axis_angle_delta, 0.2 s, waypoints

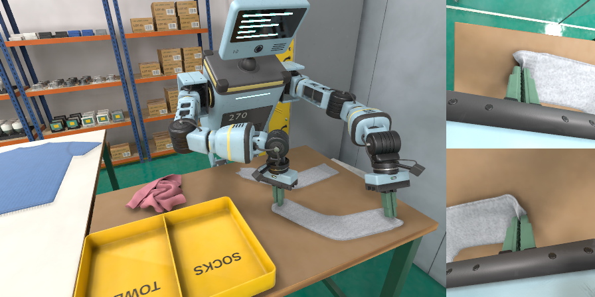R 592 -117 814, 5 3 -100, -89 -45 -6, 3. L 777 147 817, 41 -9 -91, -12 -99 4, 3. Base. Camera 1155 -486 1333, -86 29 -43, 34 94 -6

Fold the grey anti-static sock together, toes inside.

right position: 0.0 -0.2 -0.5; rotation: -0.46 0.88 -0.09 0.5; gripper: 0.1
left position: 0.0 -0.2 -0.3; rotation: -0.28 0.94 -0.19 0.3; gripper: 0.0
base: 0.0 0.0 0.0
